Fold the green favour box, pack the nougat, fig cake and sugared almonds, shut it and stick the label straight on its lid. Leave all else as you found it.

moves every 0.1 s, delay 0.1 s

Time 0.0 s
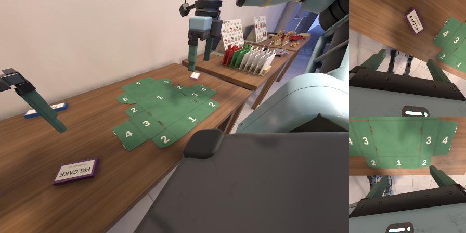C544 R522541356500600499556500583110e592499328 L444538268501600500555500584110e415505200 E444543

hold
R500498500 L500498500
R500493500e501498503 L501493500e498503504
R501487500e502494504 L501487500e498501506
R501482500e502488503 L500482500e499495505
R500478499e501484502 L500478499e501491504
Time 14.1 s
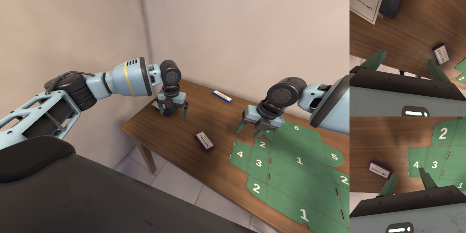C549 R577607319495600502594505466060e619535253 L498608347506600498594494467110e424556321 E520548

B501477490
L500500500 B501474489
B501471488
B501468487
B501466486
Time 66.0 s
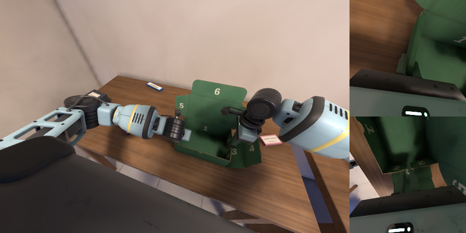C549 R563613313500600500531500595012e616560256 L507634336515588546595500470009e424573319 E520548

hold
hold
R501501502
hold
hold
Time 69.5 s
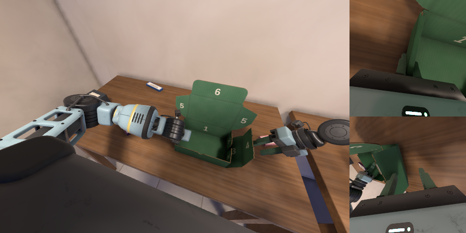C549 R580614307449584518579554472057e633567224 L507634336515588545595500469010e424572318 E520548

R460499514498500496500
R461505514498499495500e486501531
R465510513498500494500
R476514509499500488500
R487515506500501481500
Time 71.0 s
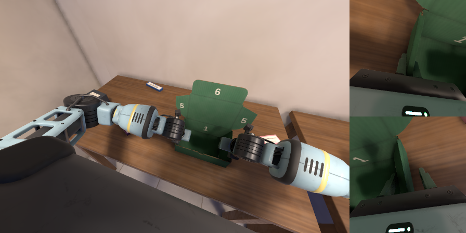C549 R563632316515586548595501468058e619571248 L507634335515588545595500469010e424572318 E520548

hold
hold
R502502500
hold
R502502500499500500460
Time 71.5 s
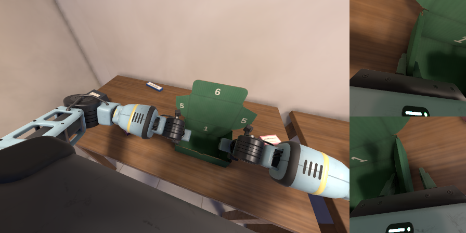C549 R564632316515586548595501468058e619571248 L507634335515588545595500469010e424572318 E520548

R502502500499500500460
R502502500499500499460
R504501500499501499467
R505501501500501499500
R504500501 L499507501503499500500
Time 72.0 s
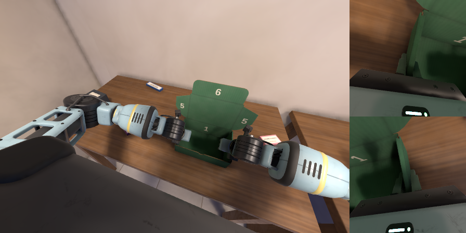C549 R564633316515587547595501468011e618572248 L507634335515588545595499469010e424572318 E520548

R502503501
R502509502
R502515501500500500496
R502520501
R501522501
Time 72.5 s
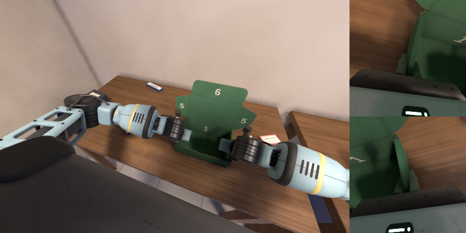C549 R564634317517586547594499467009e618573249 L508634336515588545595500469010e424572319 E520548

R501521501
hold
hold
hold
hold
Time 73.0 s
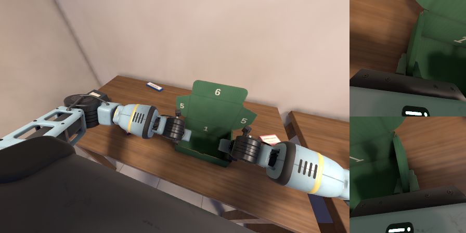C549 R564635317517587547594499467009e618573249 L508634336515588545595500469010e424572319 E520548

R501511502501499501531 L501504502503501499531
R501504502 L502502502
R502500502 L502499503
R502495502e501495499 L501495503
R501489502e502491501 L501489502
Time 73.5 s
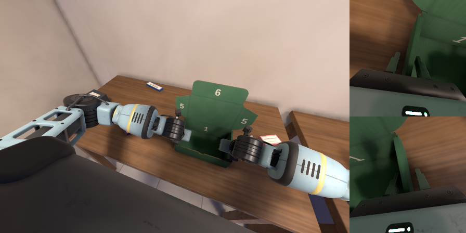C549 R564634316516587546595500468040e618572248 L508633336516587546595500468041e424572318 E520548

R500481501501500500500 L500481500
R500472498499500500500 L498472498499501501500
R500464495497500501500 L497465496497501501500
R499464490492500503500 L494465492493500503500e497478504
R499469486489499504500 L492469488490500504500e498478504
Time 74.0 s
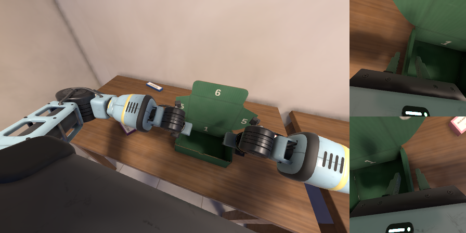C549 R564618314514590542595500467040e621564248 L506618334515590542595500468041e422564320 E520548

R499477487491499504500 L493477490490500504500
R499487491493500503500 L494487493493500503500
R500493496 L497493497
hold
hold
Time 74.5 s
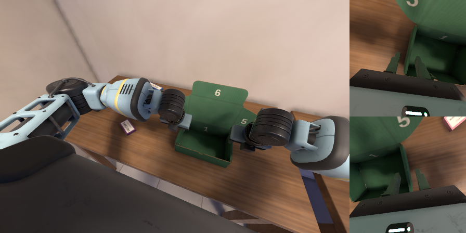C549 R564611310510594533595501468040e622560248 L504610330511594533595500468041e421559321 E520548

hold
hold
R499500500
R499500499 L500502501
R499500499
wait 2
R503500493498491499500 L490501503499503501526
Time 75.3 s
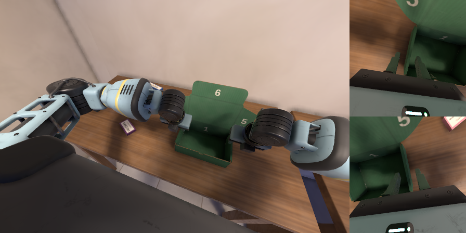C549 R563611309510594533595501468040e622560248 L504610331511594533595500468041e422559321 E520548

R508498486496481497500 L477501507499508503500
R511496481494473497500e516488480 L464500511500513504500
R513496478493469497500e516487477 L456501514500516504500
R514497476493467496500e515489476 L452501515499517505500
R514497476493467496500 L452501516499517505500
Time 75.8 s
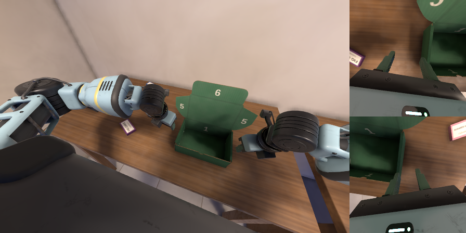C549 R570609299501597525598494517040e630555237 L484611337512595529584506446067e401556315 E520548

R515497476493467496500 L452502516500517505500
R515495476493466496500 L451501516500517505500
R515495475492466496500 L451500516500517506500
R515496475492467496500 L451501516500517506500
R516497476493467496500 L452501516499517505500e473491476
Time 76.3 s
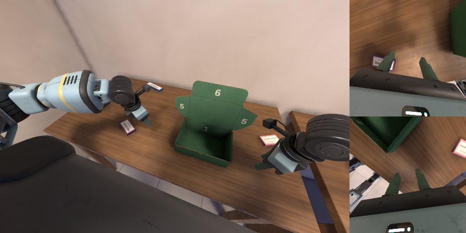C549 R578607286497599510569495572040e635551226 L457611345511596525562513422067e381552301 E520548

R516496477493468496500 L451501516499518505500e477492477
R512497481494474497500 L452500516500518506500e479493478
R508498487496482498500e502494493 L451501516500517506500
R505499494498491498500 L451501517500517505500
R502500499500497499500 L451501516500517505500
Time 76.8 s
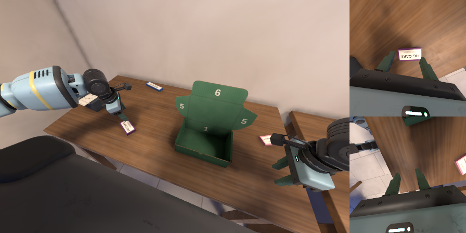C549 R584605277500600500534500594040e637548221 L430611354510597521532517407067e370549289 E520548

L452502516500518506500
R500500500 L452500517500518506500
L451500517500517505500
L451501516500517505500
L452501516500517505500
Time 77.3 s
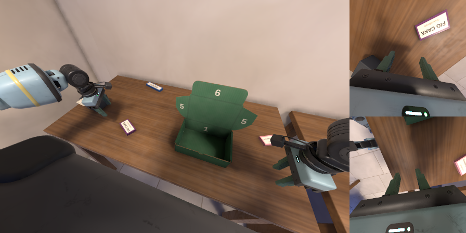C549 R584605277500600500534500594040e637548220 L403612362507598518499518402067e366548284 E520548

L455500516500516505500
L466500512500513504500
L478501507500509503500
L489500503
L497500501
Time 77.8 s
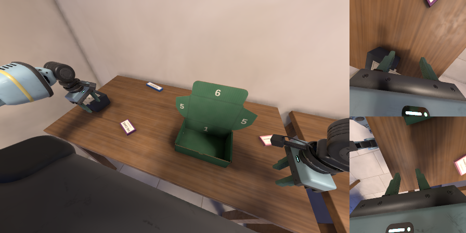C549 R584605277500600500534500594040e637548220 L387612368504598517478517404067e367549284 E520548

hold
hold
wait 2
R500499500 L501499500
hold
hold
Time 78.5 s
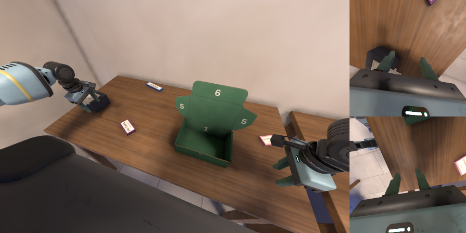C549 R584605277500600500534500594040e637548220 L387612368504598517478518404067e367548284 E520548

hold
B502502497
B508507487
B517513473
B525520460
R499501503499500500500 B532525450
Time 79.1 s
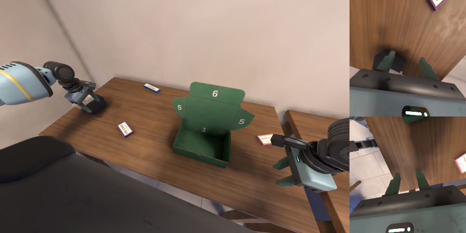C549 R584605277500600501534499594040e636548221 L387611368504598518478518404067e367549289 E520548

B537529442
B540530438
B541530437
B539529439
B535527445
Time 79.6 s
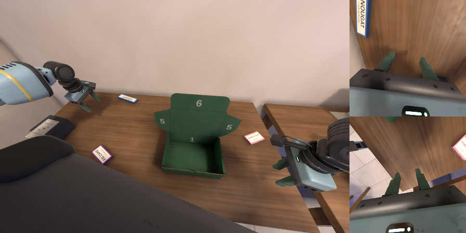C549 R584605277500600500534500594040e636548219 L387612368504598517478517404067e368548289 E520548

B529523454
B521517465
B513510478
hold
hold
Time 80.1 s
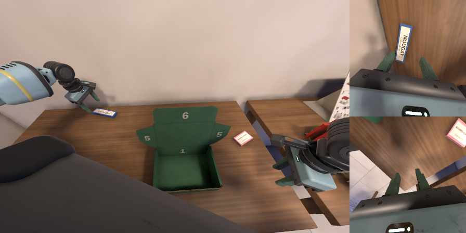C549 R584605277500600500534500594040e637548220 L387612367504599517478517404067e367548283 E520548

hold
hold
hold
hold
hold
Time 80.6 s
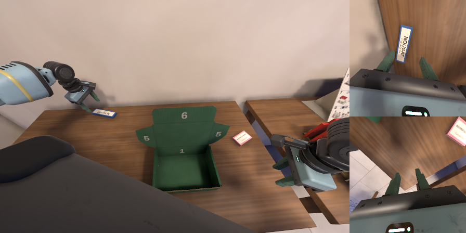C549 R584605277500600500534500594040e637548220 L387612368504598517478518404067e367548284 E520548

L500501501500500500492
L500509507
L500518513
L500528517
L500535519500499500500
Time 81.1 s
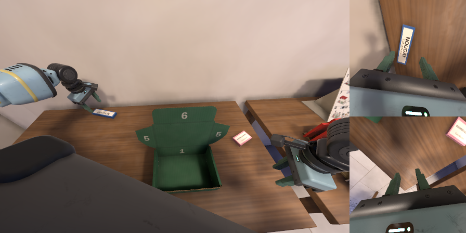C549 R584605277500600500534500594040e637548221 L387617372504598517478517404063e370551289 E520548

L501537515
L501534509
L501526505
L501518503
L501510501
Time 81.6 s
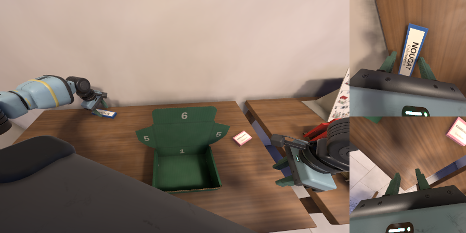C549 R584605277500600500534500594040e637548221 L387634377504599517479517404059e376557296 E520548

hold
hold
L500501500500500500496
hold
L500501501500500500496
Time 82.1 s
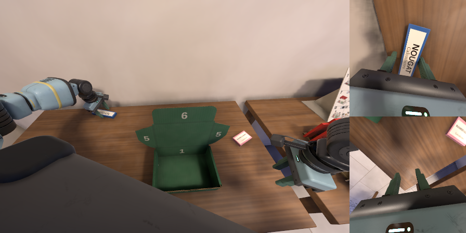C549 R584605277500600500534500594040e637548221 L387636378504599517479517404055e376558296 E520548

hold
L500500501501500500496
hold
L500500500500500500496
hold
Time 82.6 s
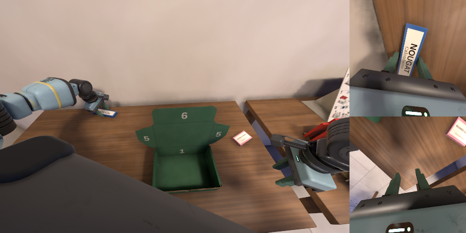C549 R584605277500600500534500594040e637548221 L387636378503598517479517404044e376558296 E520548

L500500500500500500496
hold
L500494498500500500496
L500484496
L500471490498500500500
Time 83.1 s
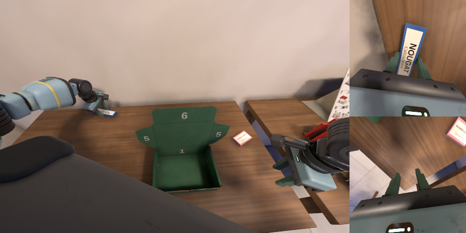C549 R584605277500600500534500594040e637548221 L387633377503599517479517404043e375556294 E520548

L501462481494500501500
L502458473491500502500
L505458470489500503500
L512465467491500503500
L523476465494500501500
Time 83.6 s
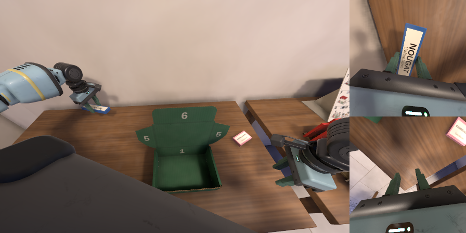C549 R584605277500600500534500594040e637548221 L391612363500600503479503402043e369550288 E520548

L532487464
L537496465499499500500
L538501466
L539502467
L539502467
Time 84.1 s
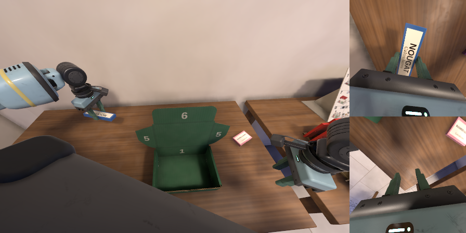C549 R584605277500600500534500594040e637548221 L410609344499600501480501402043e365548282 E520548

L540502466
L539501467e503498506
L538501468
L532501474
L522502481
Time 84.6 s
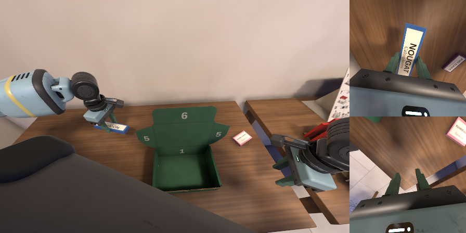C549 R584605277500600500534500594040e637548221 L430610328500600500480500402043e367548285 E520548

L513500489
L505500495
L501500499
hold
hold
B498498504
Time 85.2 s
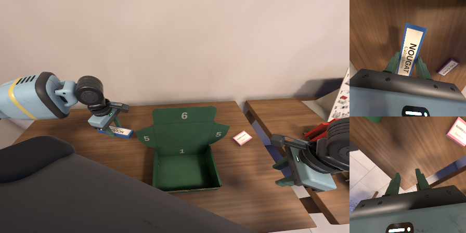C549 R584605277500600500534500594040e637548221 L434610325500600500480500402043e368549286 E520548

B491492514
B483484528
B476476541
B470470550
B468468554
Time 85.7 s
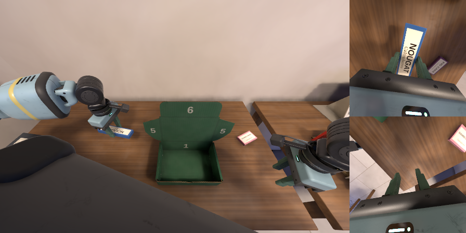C549 R584605277500600500534500594040e637548221 L434611325500600500480500402043e368549286 E520548

B469469553
B472472548
B477477539
B485485526
B494494512
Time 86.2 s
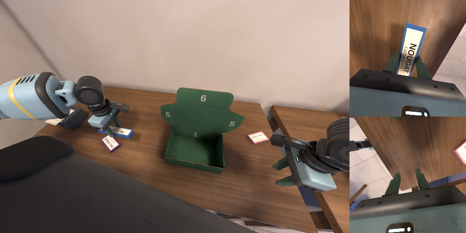C549 R584605277500600500534500594040e636548222 L434610325500600500480500402043e367549287 E520548

hold
hold
hold
hold
hold
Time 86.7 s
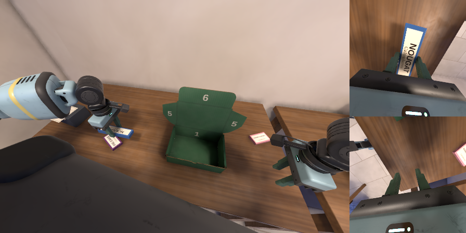C549 R584605277500600500534500594040e637548221 L434610325500600500480500402043e368549286 E520548

hold
hold
L512500498
L526500495
L540500493
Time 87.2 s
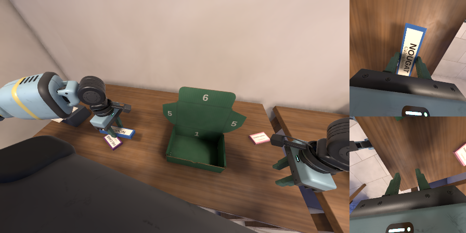C549 R584605277500600500534500594040e637548221 L439611324500600500480500402043e371550290 E520548

L549500492
L553500491
L553500491e542505536
L553500491
L553500491
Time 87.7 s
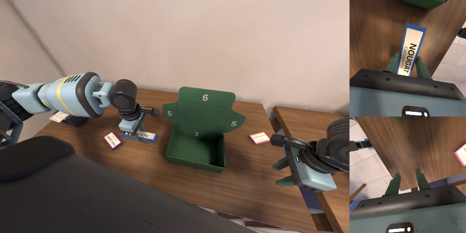C549 R584605277500600500534500594040e637548221 L467611319500600500480500402043e391554309 E520548

L554500491
L554500491
L553500491e553503518
L553501490e554502514
L553500491501499499500e554502510
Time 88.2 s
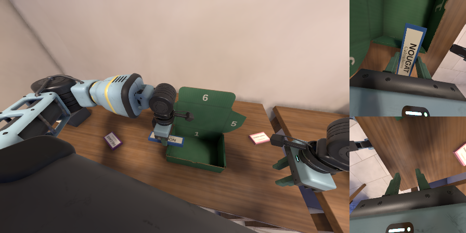C549 R584605277500600500534500594040e637548221 L497611315500600499480499402043e421557321 E520548

L553501491e555503506
L553501491e554502502
L550505492
L533523496
L513542501
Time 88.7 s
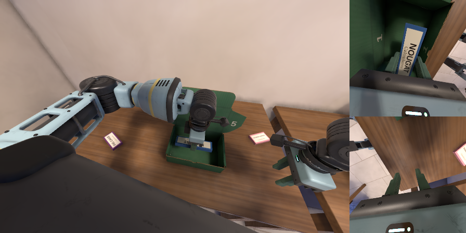C549 R584605277500600500534500594040e636548221 L523616311500600500481500402043e447560322 E520548

L501546502
L499540501
L500529500
L500519500
L499509500
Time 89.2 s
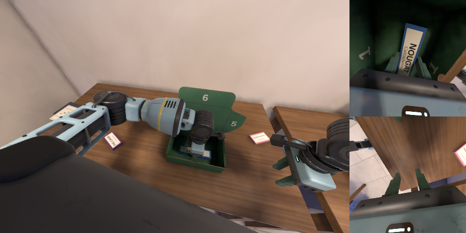C549 R584605277500600500534500594040e637548221 L523635311500600500481500402043e448570319 E520548

Le501498501
L499501500499500500506
hold
hold
hold
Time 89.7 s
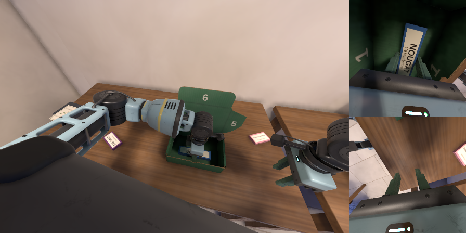C549 R584605277500600500534500594040e637548221 L523635311501600500480500402042e447570320 E520548

hold
L500501500500500501518
hold
L500500500
hold
L500493500
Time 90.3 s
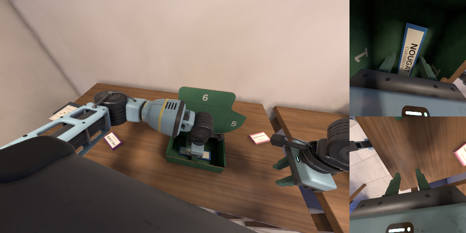C549 R584605277500600500534500594040e637548221 L523635311500600500481499402060e448570320 E520548

L500481500
L500467501
L500456500
L494453499500501500500
L483458497500502500500e484476506
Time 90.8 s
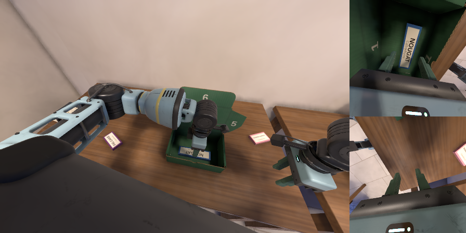C549 R584605277500600500534500594040e637548221 L522617311500600500480500402060e446561322 E520548

L469473499500504500500
L456489504500506500500
L449499508500508500500
L447502509500508500500
L447503509499508501500
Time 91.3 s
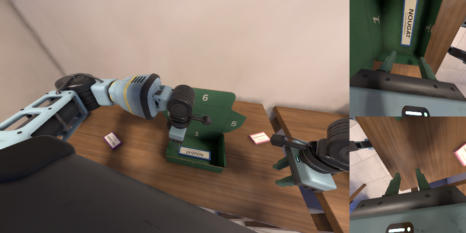C549 R584605277500600500534500594040e637548221 L499610313501600500469501405060e423557322 E520548

L446502509499508501500e445494486
L446501509500508500500e447491482
L447501509500508500500
L447502509500508501500
L447502509500508501500
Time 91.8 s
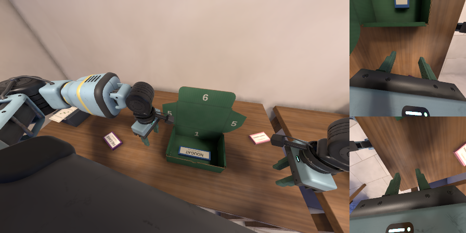C549 R584605277500600500534500594040e637548221 L470611318500600500455500411060e393554310 E520548

L447502509499508500500
L448501510499508500500
L447501510500508500500
L447502509500508501500
L448502509500507501500
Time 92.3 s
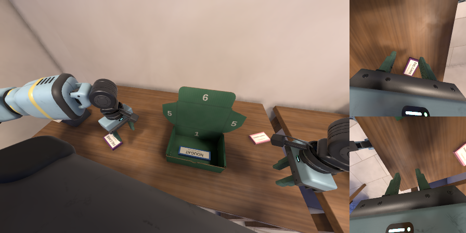C549 R584605277500600500534500594040e637548221 L440612323500600500442500419060e371550290 E520548

L448502509500507500500
L455502508500507500500
L468501506500505500500
L483500503500503500500
L494500501
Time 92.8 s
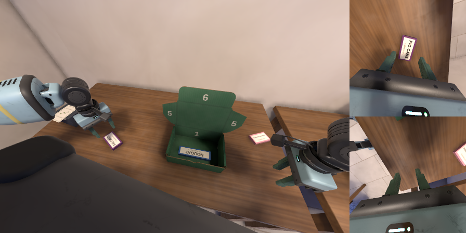C549 R584605277500600500534500594040e637548221 L420612326501600500434500425060e362547276 E520548

L499500500
hold
hold
L500510503500500500509
L500520506
L499531507
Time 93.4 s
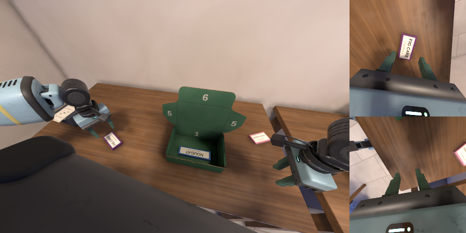C549 R584605277500600500534500594040e637548221 L419617327500600500433500425069e363548277 E520548

L499536506
L500536503
L500531501
L500523500
L500516500
